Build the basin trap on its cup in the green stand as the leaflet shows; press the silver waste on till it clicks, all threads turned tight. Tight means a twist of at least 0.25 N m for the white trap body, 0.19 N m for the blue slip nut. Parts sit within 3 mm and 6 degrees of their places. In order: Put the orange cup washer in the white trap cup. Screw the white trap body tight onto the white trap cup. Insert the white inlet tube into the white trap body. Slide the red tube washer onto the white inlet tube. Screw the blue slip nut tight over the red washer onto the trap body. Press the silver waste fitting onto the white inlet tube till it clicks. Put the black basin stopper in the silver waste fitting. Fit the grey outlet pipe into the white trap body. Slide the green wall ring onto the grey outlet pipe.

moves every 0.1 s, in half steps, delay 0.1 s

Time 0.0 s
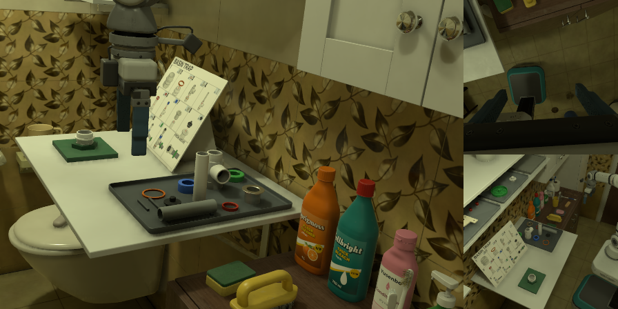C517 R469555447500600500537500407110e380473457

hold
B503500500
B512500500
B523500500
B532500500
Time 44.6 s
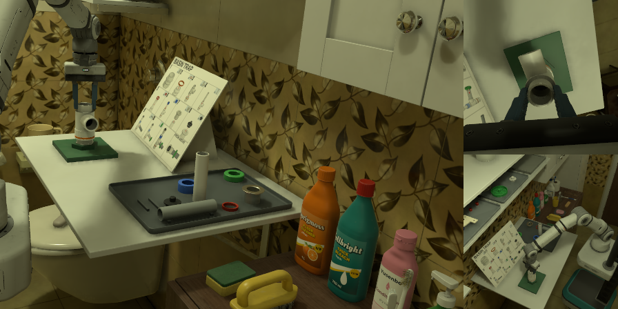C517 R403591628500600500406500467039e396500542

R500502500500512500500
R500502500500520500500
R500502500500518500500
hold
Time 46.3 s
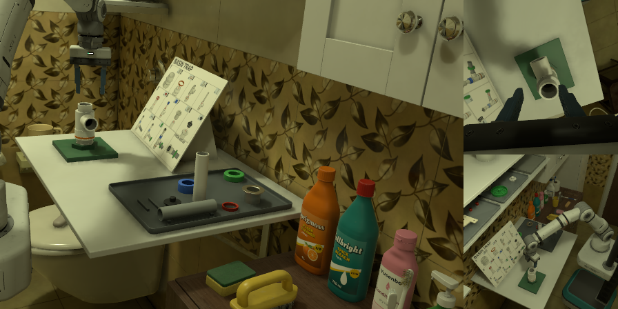C517 R411576621500600500404500470055e399492533

R583498433500458500500
R585506432499464498500
R586506430498468499500
R585508432500470500500
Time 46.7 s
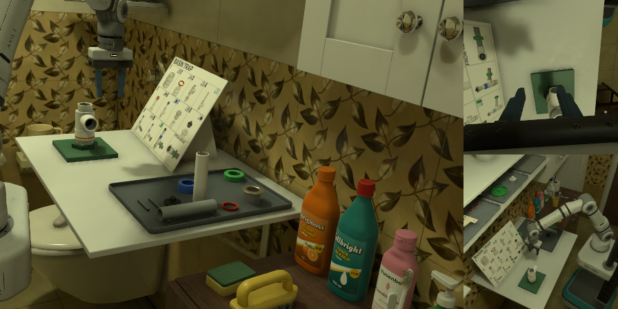C517 R430576606500600500417500445050e405486522

R585508432500470500500
R583508431498470499500
R583508433498470499500
R585508433500468500500
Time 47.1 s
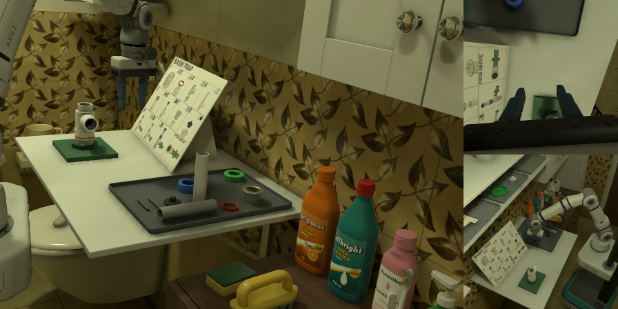C517 R448578591499600500431500427050e411483514

R585506432500468500500
R583508431501470498500
R583508431499470498500
R583508431498468499500
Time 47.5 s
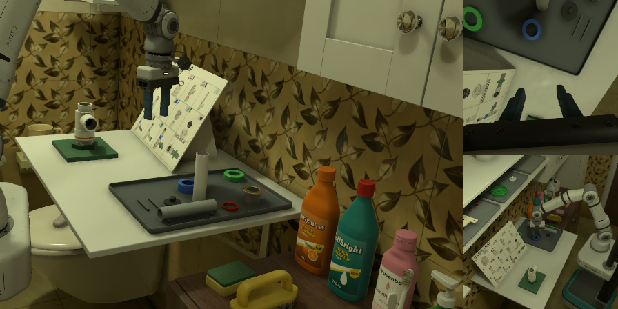C517 R466580575500600500450500413050e417482508

R585508432500468500500
R585508432500470500500
R583508433498470499500
R579508438498470499500
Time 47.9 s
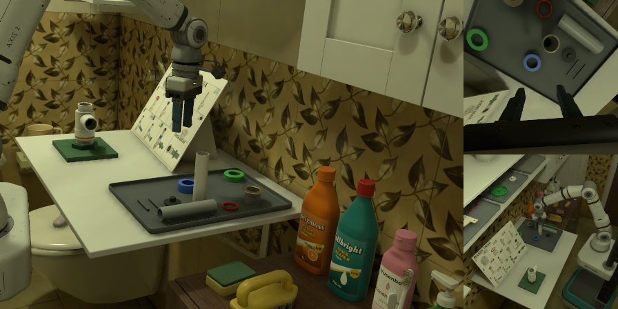C517 R484582560499600500472500404050e424483503

R563506450501476498500
R542504465501484498500
R520500481
hold
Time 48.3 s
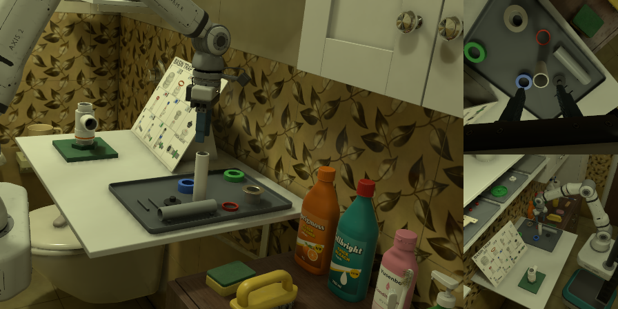C517 R494583552500600500484500401050e429483501

hold
hold
hold
R499518502
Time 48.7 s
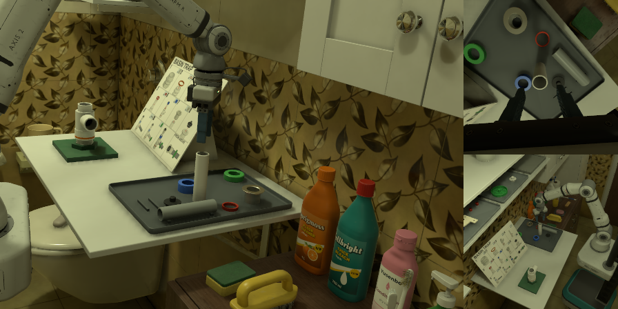C517 R494583552500600500484500401050e429483501

R499534502
R500544500
R500546500
R500546500
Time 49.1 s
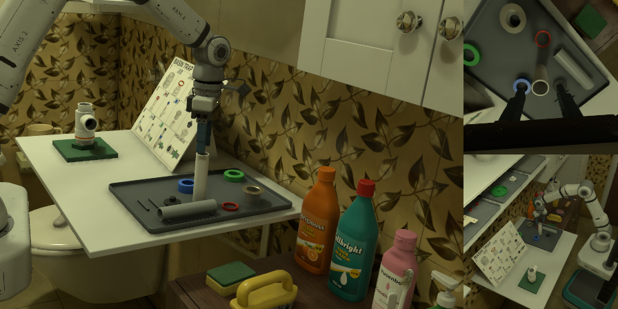C517 R494591552500600500484500401050e432486504

R500544500
R500538500
R498528499
R498516499
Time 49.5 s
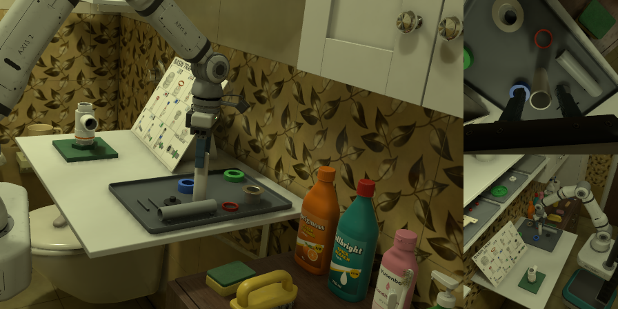C517 R494600552500600500484500401050e435488506

hold
R500500500
hold
R500500500500500500470
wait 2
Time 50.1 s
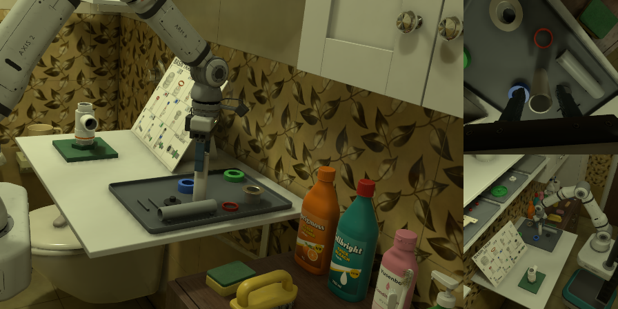C517 R494601552500600500484500401046e435488506

hold
hold
hold
R498494499
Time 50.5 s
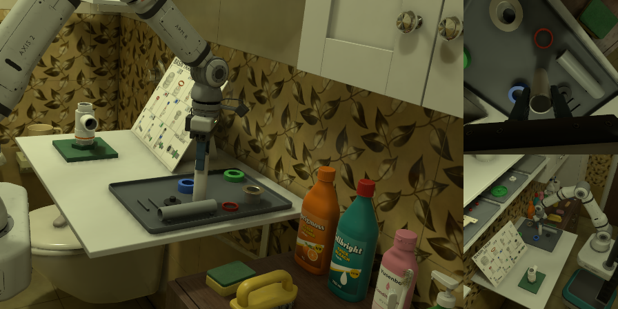C517 R494601552500600500484500401031e435488506

R498476499
R495454503
R483430514
R469418526
